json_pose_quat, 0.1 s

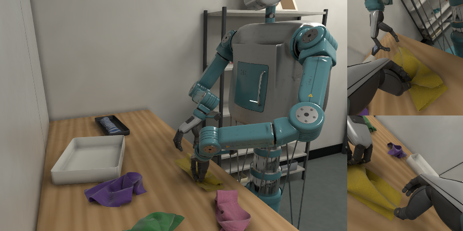R 387 -61 67, 0 0 -100, 99 -11 0, 48, tips 14 16 124, 21 78 125, 4 78 126. L 428 130 21, 0 0 -100, 6 100 0, 0, tips 16 -43 122, 24 -55 125, 5 -54 124. Base. Camera 849 914 532, -36 -89 -29, -92 38 -2
{"right": {"position": [0.387, -0.061, 0.067], "rotation": [0.002, -0.745, -0.667, 0.001], "gripper": 0.048, "thumb": [0.014, 0.016, 0.124], "index": [0.021, 0.078, 0.125], "middle": [0.004, 0.078, 0.126]}, "left": {"position": [0.428, 0.130, 0.021], "rotation": [0.000, 0.028, 1.000, 0.002], "gripper": 0.000, "thumb": [0.016, -0.043, 0.122], "index": [0.024, -0.055, 0.125], "middle": [0.005, -0.054, 0.124]}, "base": [0.000, 0.000, 0.000]}

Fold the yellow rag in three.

{"right": {"thumb": [0.015, 0.015, 0.124], "middle": [0.004, 0.079, 0.126]}, "left": {"position": [0.430, 0.133, 0.023], "rotation": [0.000, 0.020, 1.000, 0.002], "thumb": [0.018, -0.062, 0.113], "index": [0.020, -0.040, 0.118], "middle": [0.005, -0.049, 0.121]}}
